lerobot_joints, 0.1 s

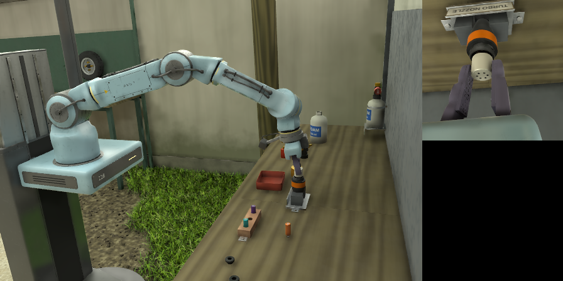R joints -9 68 -1 50 -15 59 -15, 786 109 109, 20 3 -98, -13 99 0, 24. Torso joints 526. Base. Camera 943 -940 534, -36 88 -30, 93 36 -7
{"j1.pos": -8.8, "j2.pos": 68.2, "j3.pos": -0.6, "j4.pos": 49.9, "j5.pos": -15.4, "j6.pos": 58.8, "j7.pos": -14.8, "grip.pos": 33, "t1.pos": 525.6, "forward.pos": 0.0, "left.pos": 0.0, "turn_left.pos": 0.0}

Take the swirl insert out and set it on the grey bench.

{"j1.pos": -9.3, "j2.pos": 66.7, "j3.pos": -0.8, "j4.pos": 49.6, "j5.pos": -15.9, "j6.pos": 60.9, "j7.pos": -15.2, "grip.pos": 24, "t1.pos": 525.6, "forward.pos": -0.1, "left.pos": 0.0, "turn_left.pos": 0.0}
